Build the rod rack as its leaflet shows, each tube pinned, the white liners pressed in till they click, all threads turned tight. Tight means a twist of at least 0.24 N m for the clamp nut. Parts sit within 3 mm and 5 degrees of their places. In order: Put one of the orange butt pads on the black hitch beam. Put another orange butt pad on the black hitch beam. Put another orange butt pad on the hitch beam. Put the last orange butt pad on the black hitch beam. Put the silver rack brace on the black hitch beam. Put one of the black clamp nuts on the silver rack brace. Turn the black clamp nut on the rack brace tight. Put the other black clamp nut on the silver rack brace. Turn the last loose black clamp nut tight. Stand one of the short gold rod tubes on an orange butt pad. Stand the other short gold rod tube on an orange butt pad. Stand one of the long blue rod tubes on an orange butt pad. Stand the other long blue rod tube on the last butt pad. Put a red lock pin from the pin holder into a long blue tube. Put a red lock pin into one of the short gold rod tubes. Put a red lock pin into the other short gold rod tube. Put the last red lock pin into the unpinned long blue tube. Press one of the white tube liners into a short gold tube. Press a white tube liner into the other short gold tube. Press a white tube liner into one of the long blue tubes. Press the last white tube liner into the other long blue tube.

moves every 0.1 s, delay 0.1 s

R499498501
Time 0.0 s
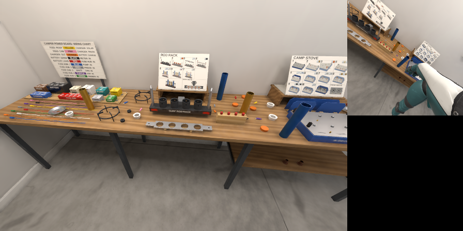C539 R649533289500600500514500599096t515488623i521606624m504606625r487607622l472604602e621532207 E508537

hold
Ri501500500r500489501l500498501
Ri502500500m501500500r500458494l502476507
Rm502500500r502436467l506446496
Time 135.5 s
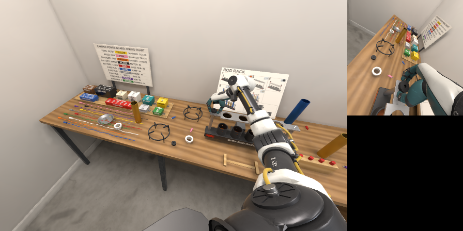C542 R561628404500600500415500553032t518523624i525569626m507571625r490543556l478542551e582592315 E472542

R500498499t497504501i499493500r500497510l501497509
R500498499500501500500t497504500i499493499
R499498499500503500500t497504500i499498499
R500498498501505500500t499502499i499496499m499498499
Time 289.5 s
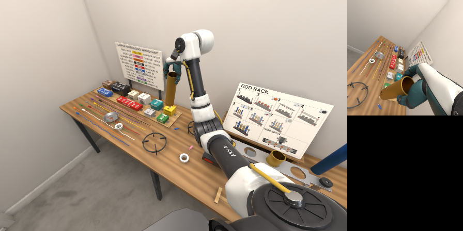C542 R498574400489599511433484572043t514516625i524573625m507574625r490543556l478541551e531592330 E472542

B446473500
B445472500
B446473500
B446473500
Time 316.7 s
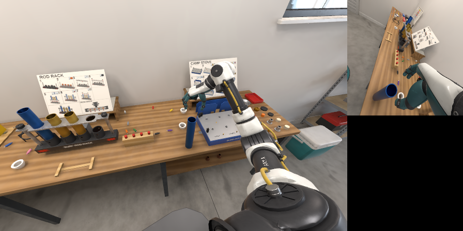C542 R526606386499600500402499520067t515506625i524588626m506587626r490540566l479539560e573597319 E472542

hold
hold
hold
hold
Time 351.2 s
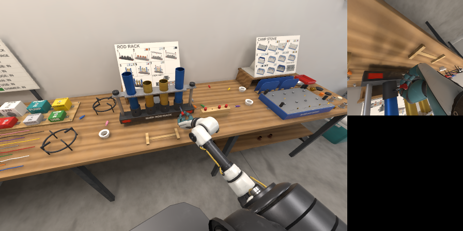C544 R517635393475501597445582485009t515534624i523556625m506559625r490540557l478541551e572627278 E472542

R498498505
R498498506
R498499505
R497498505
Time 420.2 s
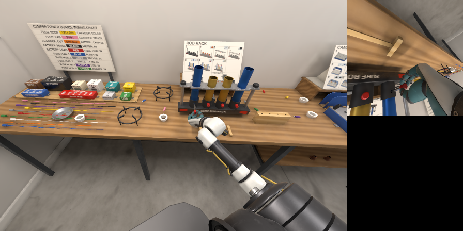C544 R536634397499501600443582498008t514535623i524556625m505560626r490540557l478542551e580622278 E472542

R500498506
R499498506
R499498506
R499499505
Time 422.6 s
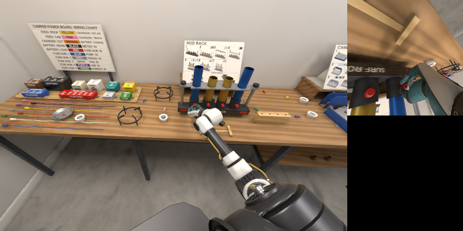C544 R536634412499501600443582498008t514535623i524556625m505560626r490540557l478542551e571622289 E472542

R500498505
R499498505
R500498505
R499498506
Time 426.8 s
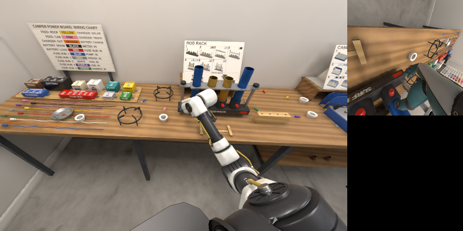C544 R528626403524551582416553491072t515504625i524591625m506590625r490540566l479539560e560620300 E472542

R489489501485511511500
R491491501488509508500
R495494500494505504500
R498497499
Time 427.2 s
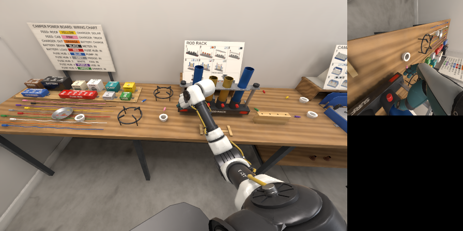C544 R525624404526568568409541494072t515504625i524591625m506590625r490540566l479539560e554616308 E472542

hold
hold
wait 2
R500498498
hold
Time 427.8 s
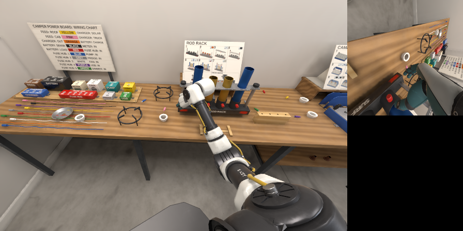C544 R525624404526569568409541494072t515504625i524591625m506590625r490540566l479539560e553615308 E472542

hold
R500498499
hold
R500498499
hold
B504503505
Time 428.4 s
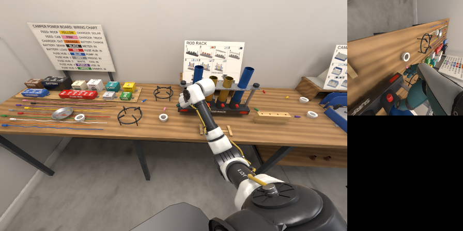C544 R525624404526569568409541494072t515504625i524591625m506590625r490540566l479539560e554615308 E472542

B511507512
B519513521
B526518529
B532523536
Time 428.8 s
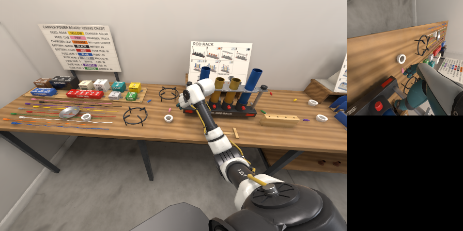C544 R524624404526568568409540494072t515504625i524591625m506590625r490540566l479539560e554616308 E472542

B538527543
B542530548
B545532552
B548535556
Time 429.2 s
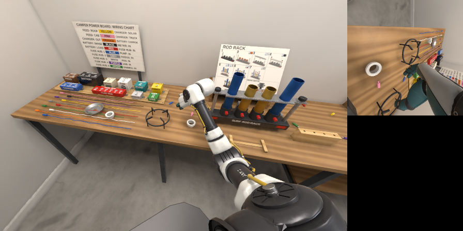C544 R524624403526568568409541494072t515504625i524591625m506590625r490540566l479539560e557616306 E472542

B549536557
B549536556
B547534554
B545533553
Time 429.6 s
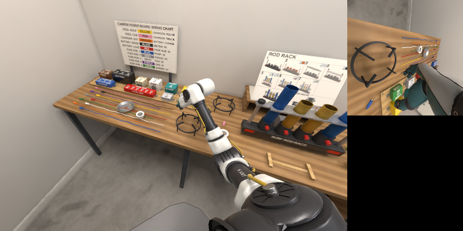C544 R525624403526569568409541494072t515504625i524591625m506590625r490540566l479539560e553615308 E472542

B542530549
B538527543
B532522536
B525518529
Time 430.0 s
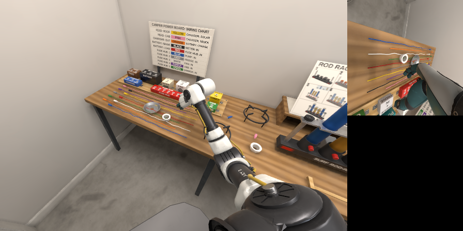C544 R525624403526569568409541494072t515504625i524591625m506590625r490540566l479539560e555615308 E472542

B518513521
B510507512
hold
hold
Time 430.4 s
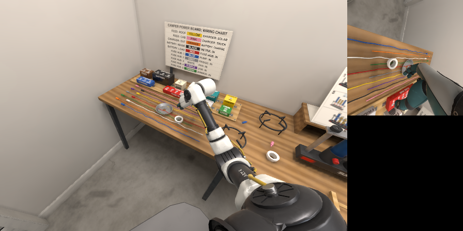C544 R526624403526568568409541494072t515504625i524591625m506590625r490540566l479539560e556615307 E472542

hold
hold
hold
hold
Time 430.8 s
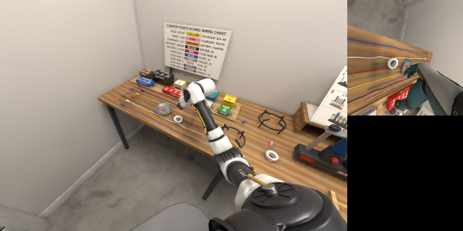C544 R525624404526568568409540494072t515504625i524591625m506590625r490540566l479539560e553615309 E472542

hold
hold
R495501499495504504500
R490504501490508508500
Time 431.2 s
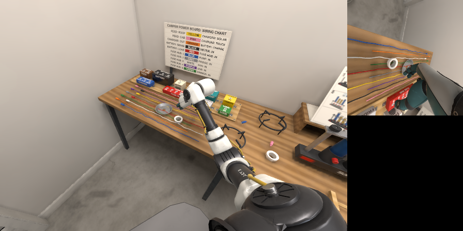C544 R525624404526569568409540494072t515504625i524591625m506590625r490540566l479539560e554615308 E472542

R486507502486510510500
R487507502486510510500
R488507501486510510500
R489507501486510510500
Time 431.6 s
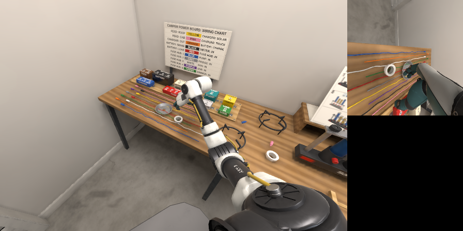C544 R520628404524583551404528500072t515504625i524591625m506590625r490540566l479539560e549613312 E472542

R489508501486510510500
R489509502486510511500
R490509502486510511500
R492510502486511510500
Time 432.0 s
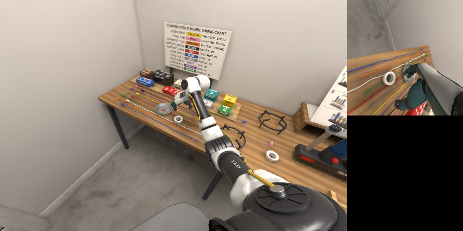C544 R516632404517594531402515509072t515504625i524591625m506590625r490540566l479539560e545609316 E472542

R492510502486511510500
R492511501486510510500
R492511501486510511500
R494510501487510510500
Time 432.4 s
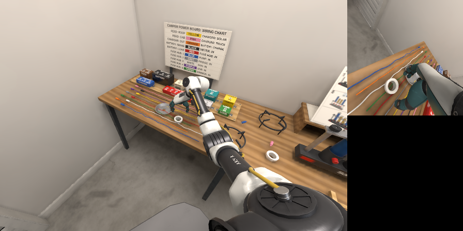C544 R512637405507599510402505521072t515504625i524591625m506590625r490540566l479539560e543604320 E472542

R496506500492507506500
hold
hold
hold
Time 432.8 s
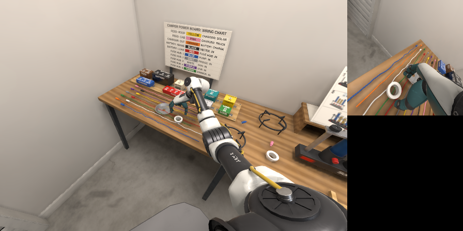C544 R511640405500600500404500529072t515504625i524591625m506590625r490540566l479539560e542602322 E472542

hold
R500518499
R500537499
R499543498
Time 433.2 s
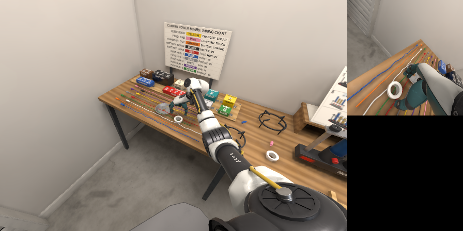C544 R511644405500600500404500529072t515504625i524591625m506590625r490540566l479539560e542602322 E472542

R500531499
R500515498
R500504498
hold
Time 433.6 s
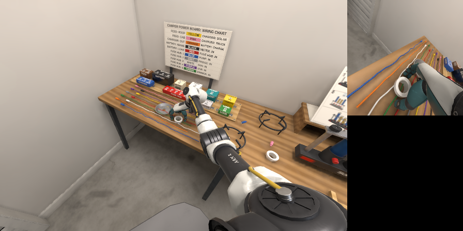C544 R511656405500600500404500529072t515504625i524591625m506590625r490540566l479539560e540603321 E472542

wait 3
Rt500504500i500495500m500495500
hold
Ri500495500m500495500
Rt500503500i500495500m500495500
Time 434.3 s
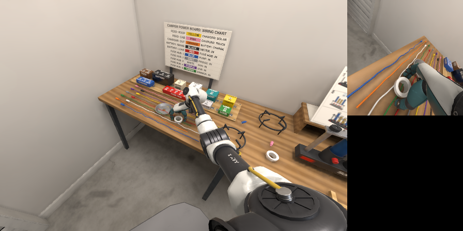C544 R511656405500600500404500529068t515505625i524588625m506588625r490540566l479539560e540603321 E472542

Rt500503500i500495500m500495500
Rt500503500i500495500m501495500
Rt500503500i500495500m501495500
Rt500504500i500495500m500495500
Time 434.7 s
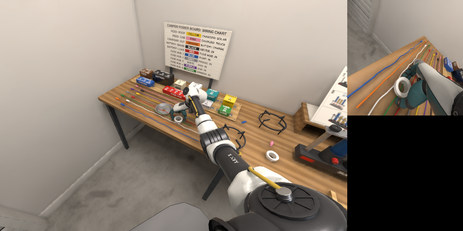C544 R511656405500600500404500529058t515509625i524582625m506582626r490540566l479539560e540603321 E472542

Rt500504500i500495500m500495500
Rt500499500i500495500m500494500
Rt501513499i500494499m500494498r500500499l500501499
Rt502528495i499489498m499489496r500500497l501500498
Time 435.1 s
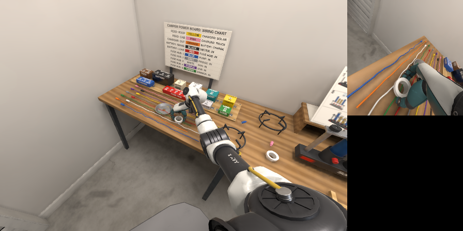C544 R511656405500600500404500529052t515510625i524577626m506577626r490540566l479539560e540603321 E472542

Rt503541489i498484496m499485494l501500497
Rt503538490r500500497l501500497
R499489498t503539489i498480495m500481494r500500497
R499474499m500480494r500500497l501500497
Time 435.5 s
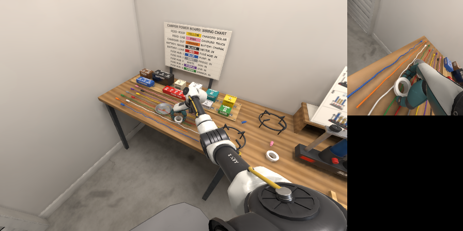C544 R511656405500600500404500529048t515514624i524577625m506576625r490540563l479539557e540603321 E472542

R503458497500502500500r500500497l500500498
R508449494500506501500
R516447489500511500500r500501497l500501498
R521447484500515500500
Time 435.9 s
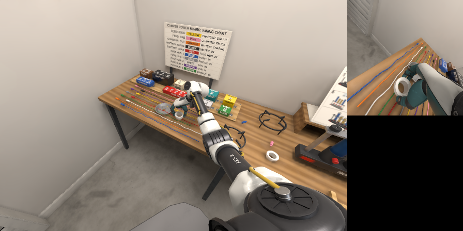C544 R512643404500600500405500532048t515514624i524576625m506576625r490540560l479539554e544604320 E472542

R526448481499517500500
R527449480499517501500t502538489r500501498l500501499
R528450480499517500500
R528450480500517500500
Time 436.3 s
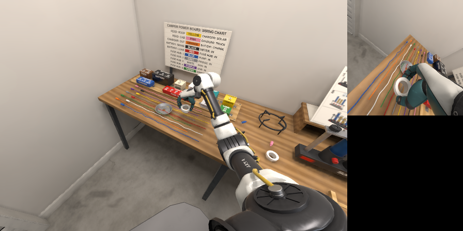C544 R521623398500600500414500551048t515514624i524576625m506576625r490541558l479540552e559606316 E472542

R529451480500517500500r499501499l500501499
R530451480500517500500
R530452479499517500500
R530452479499517501500
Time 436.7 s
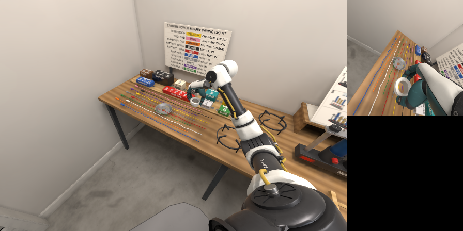C544 R532605391500600501428500569048t515514624i524576625m506576625r490542556l478542551e578598312 E472542

R524461483499514501500
R513476490
hold
hold
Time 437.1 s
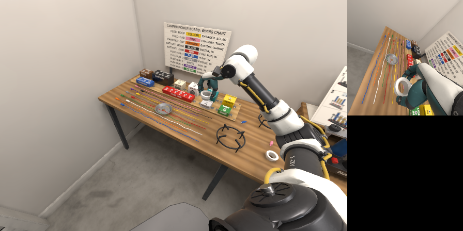C544 R541591385500600500441500581048t515514624i524576625m506576625r490542556l478542551e596581308 E472542

hold
hold
hold
B499499498
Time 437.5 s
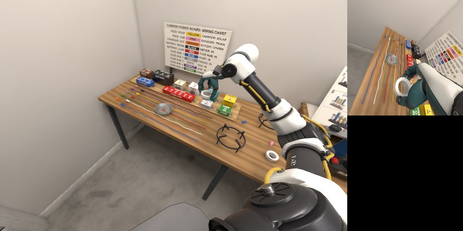C544 R542591385499600500441500581048t515514624i524576625m506576625r490542556l478542551e597580307 E472542

B498497491
B495494479
B491490466
B487486455
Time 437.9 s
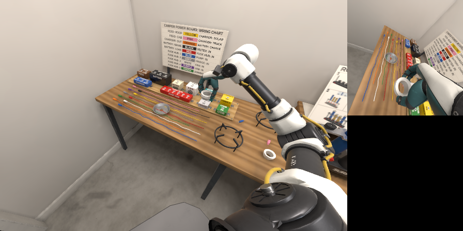C544 R542591385500600500441500581048t515514624i524576625m506576625r490542556l478542551e598580306 E472542

B484483445
R501498497 B482481436
B480479429
B479477423
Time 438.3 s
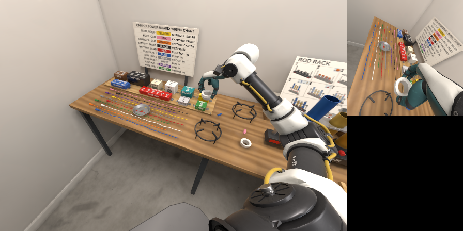C544 R542591385499600500441500581048t515514624i524576625m506576625r490542556l478542551e597580307 E472542

B477476419
B476476417
B476476417
B477477419
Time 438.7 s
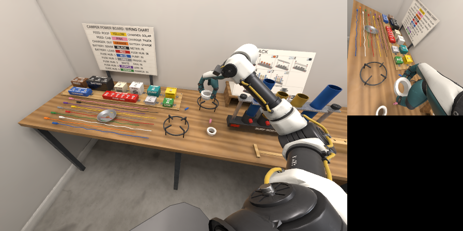C544 R542591384499600500441500581048t515514624i524576625m506576625r490542556l478542551e597580306 E472542

B479478423
B480479429
B482481436
B485484447
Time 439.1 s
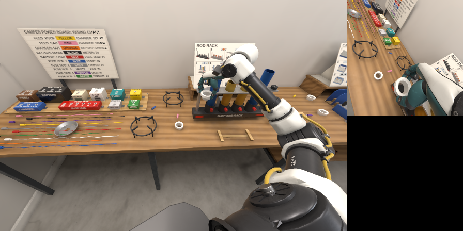C544 R541591385499600500441500581048t515514624i524576625m506576625r490542556l478542551e596580307 E472542

B488487456
R498498500500500499500 B492490468
B495494480
R497499501
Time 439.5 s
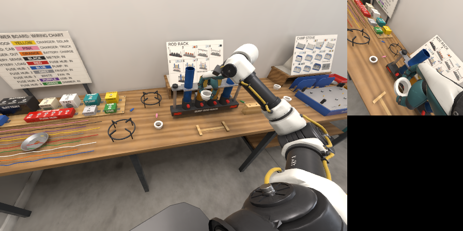C544 R541591385499600500441500581048t515514624i524576625m506576625r490542556l478542551e595581308 E472542

hold
hold
hold
hold
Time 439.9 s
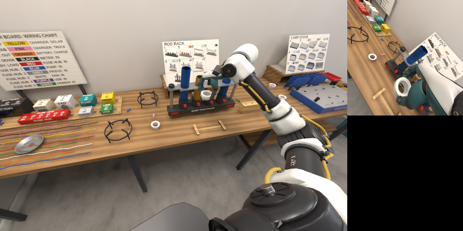C544 R542591384500600500441500581048t515514624i524576625m506576625r490542556l478542551e596581307 E472542

hold
hold
hold
R499497501500501500500
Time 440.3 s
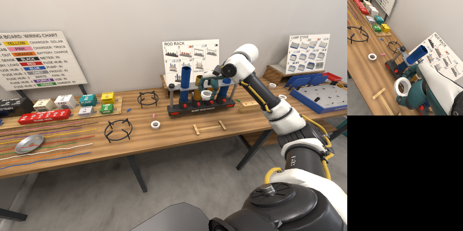C544 R542591385500600500441500581048t515514624i524576625m506576625r490542556l478542551e596581307 E472542

R499490512500506500500
R499483524500511500500
R497477533500515500500i497479495m501481494r500501499
R497475538500518499500
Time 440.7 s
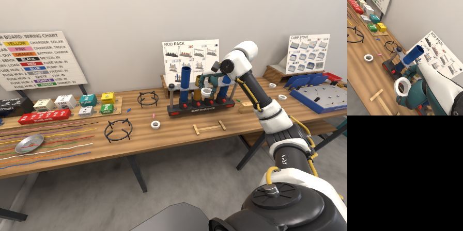C544 R542588389499600500447500585048t515514624i524576625m506576625r490542556l478542551e587587313 E472542

R497473541500520499500
R497473542500520499500
R497475543501520499500
R498478543501520499500
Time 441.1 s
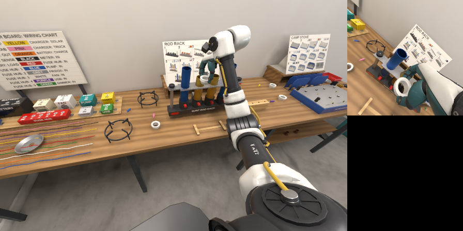C544 R542579405499600499470500595048t514513624i524576625m508576625r490543556l478542551e558587328 E472542

R498484543501520498500
R499494542501520498500
R498502533501517498500
R499503518501510499500
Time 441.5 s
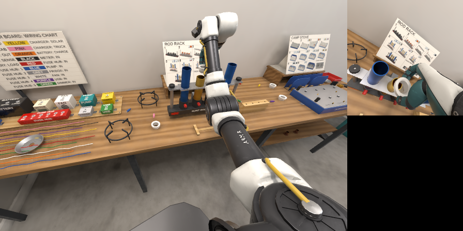C544 R541573422499600499495501600048t514513624i524576625m508576625r490543556l478542551e540573335 E472542

hold
hold
hold
Rt505539489
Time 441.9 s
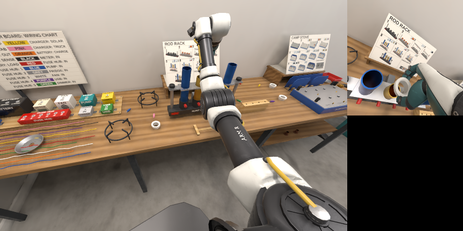C544 R541575427500600500504500600048t514513624i524576625m508576625r490543556l478542551e536569336 E472542

hold
R499504499
R500518500
R501527500
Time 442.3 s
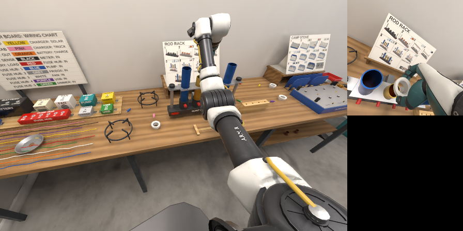C544 R541575427500600500504500600048t515513624i524576625m508576625r490543556l478542551e536569335 E472542

R501525500
R500516499
R499509498
R499505498
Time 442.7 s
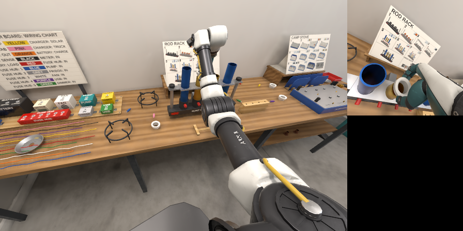C544 R541585427500600500504500600048t516513624i524576625m508576625r490543556l478542551e538576334 E472542

hold
hold
hold
hold
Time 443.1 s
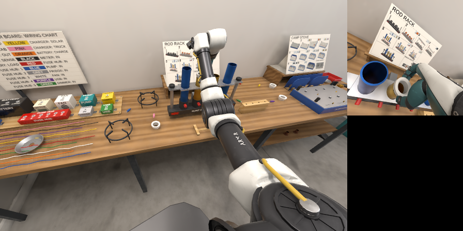C544 R541587427500600500504500600048t516513624i524576625m508576625r490543556l478542551e539577334 E472542

hold
R499498497
hold
R500498497
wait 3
R499499498
R499501498
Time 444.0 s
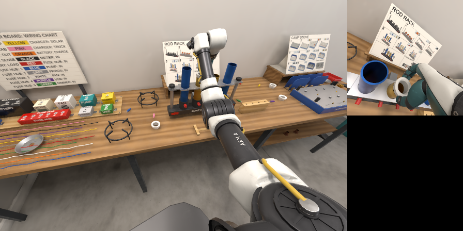C544 R541587427500600500504500600048t516513624i524576625m508576625r490543556l478542551e539578334 E472542

R499503498
R499504498
R500504498
R500504498
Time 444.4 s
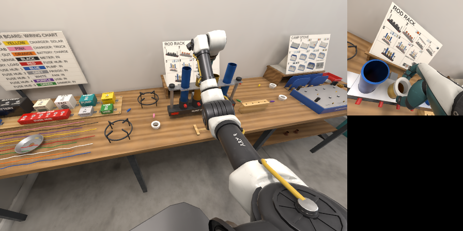C544 R541588427500600500504500600048t516513624i524576625m508576625r490543556l478542551e539579333 E472542

R500504498
R499507498
R499509499
R499511499
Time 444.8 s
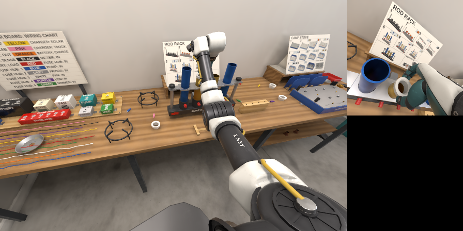C544 R541589427500600501504499600048t516513624i524576625m508576625r490543556l478542551e539580333 E472542

R499513499
R499515499t503539489i498480496m498482495
R500517499m498481494
R499499500500500500500
